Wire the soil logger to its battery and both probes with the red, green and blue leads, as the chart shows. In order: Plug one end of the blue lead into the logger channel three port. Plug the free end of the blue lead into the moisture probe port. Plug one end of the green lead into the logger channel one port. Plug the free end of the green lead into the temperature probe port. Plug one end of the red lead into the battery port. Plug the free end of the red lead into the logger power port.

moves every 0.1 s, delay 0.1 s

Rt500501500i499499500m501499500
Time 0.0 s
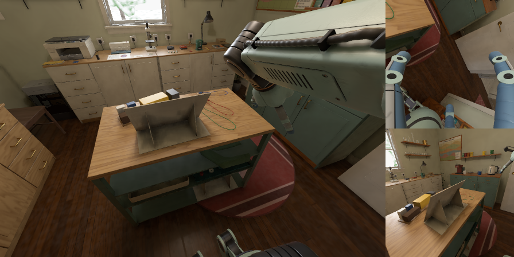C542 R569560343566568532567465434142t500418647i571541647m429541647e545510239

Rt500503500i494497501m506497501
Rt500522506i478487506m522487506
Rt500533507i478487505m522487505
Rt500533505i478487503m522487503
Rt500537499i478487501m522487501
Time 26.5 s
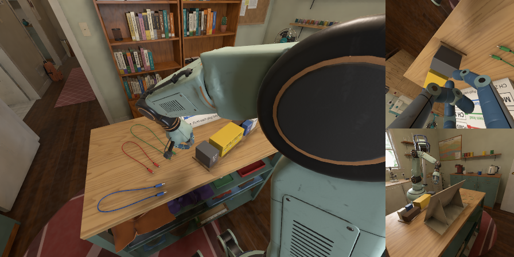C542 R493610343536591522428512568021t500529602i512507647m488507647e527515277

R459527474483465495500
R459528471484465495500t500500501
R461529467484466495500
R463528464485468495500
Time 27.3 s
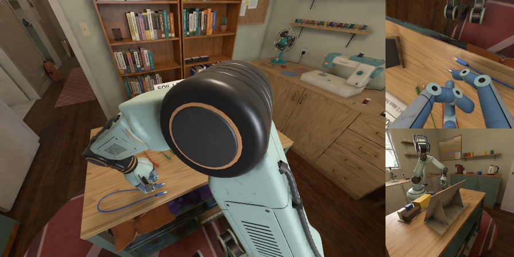C542 R462632317535593514411538474021t500528603i512507647m488507647e505525281

R495505492498495500500
hold
R500500500500500500500t500500501
hold
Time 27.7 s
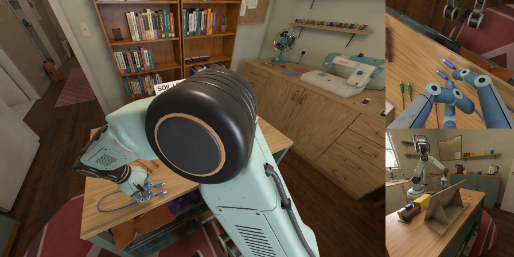C542 R460634314535593514413537467021t500529602i512507647m488507647e504526280

R500501501
R502508502
R503515503500501500500
R504521503
R504525503500501500500t500500499
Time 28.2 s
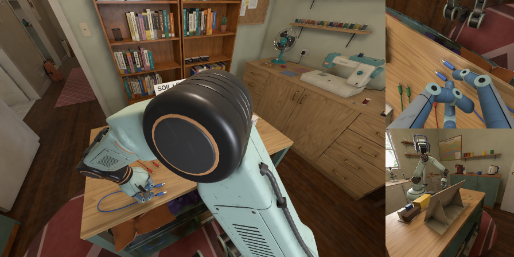C542 R461639315535593513413537468021t500528603i512507647m488507647e502528282

R503522503
R502516502
R501511500
R500508500t500500501
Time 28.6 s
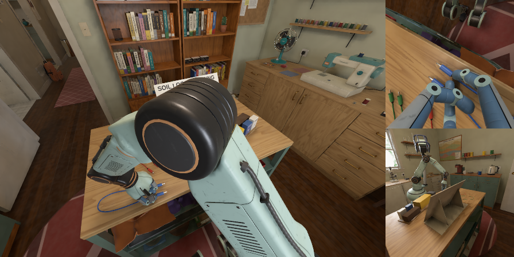C542 R462648316535593513413538468021t500529602i512507647m488507647e499531284

hold
hold
R501502500i500501501
Rm499501502
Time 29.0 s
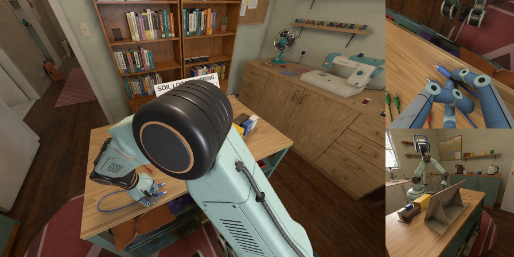C542 R462649316535593513413537469020t500529603i512506646m489506646e498531284

Rt500500499i500502502m499502502
Rt500500498i501503502
Ri502504502m498504502
hold
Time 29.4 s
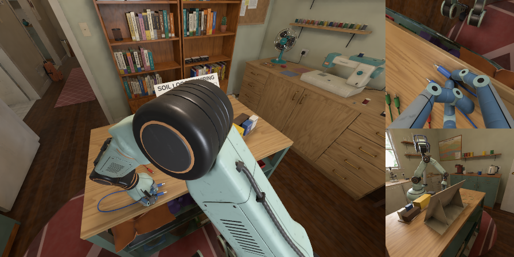C542 R462649316535593513413537469020t500529601i511506647m489506647e498531284

Rt500500501i498499500m503499500
Ri484491489m517491489
hold
R500501500t500500501i487494491m513494491
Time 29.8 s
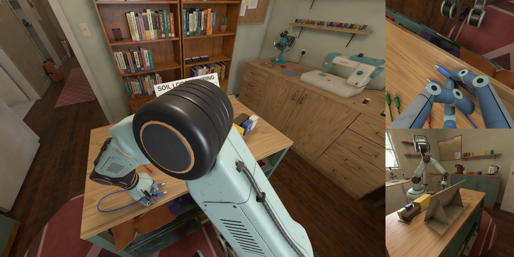C542 R462649316535593513413537468014t500529602i508502645m493502645e498531284

Ri489499495m510499495
Ri490501496
Rt500500499m509500496
hold
